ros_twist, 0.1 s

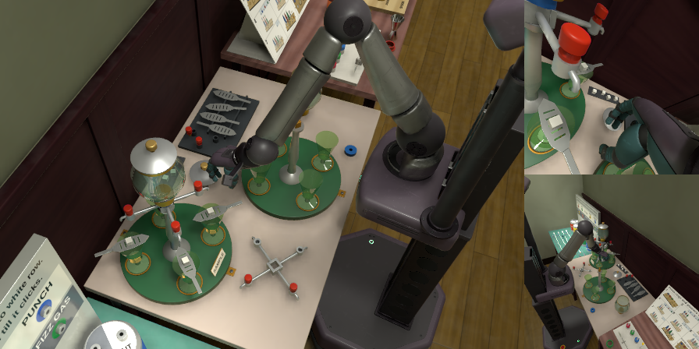R 497 218 173, 0 -1 -100, 99 -16 0, 34, tips 15 22 124, 24 71 125, 7 71 126, -10 40 66, -22 39 60. Base. Camera 53 916 1335, 25 -53 -81, -89 -45 2

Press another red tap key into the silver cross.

twist: {linear: {x: 0.155, y: -0.139, z: -0.060}, angular: {x: 0.09, y: 0.01, z: -0.20}}
gripper: {position: 0.035}
thumb: {thumb_x: 0.000, thumb_y: 0.000, thumb_z: 0.000}
index: {index_x: 0.000, index_y: 0.000, index_z: 0.000}
middle: {middle_x: 0.000, middle_y: 0.000, middle_z: 0.000}
ring: {ring_x: 0.000, ring_y: 0.000, ring_z: 0.000}
little: {little_x: 0.000, little_y: 0.000, little_z: 0.000}
cmd_vel: {linear: {x: 0.000, y: 0.000}, angular: {z: 0.00}}
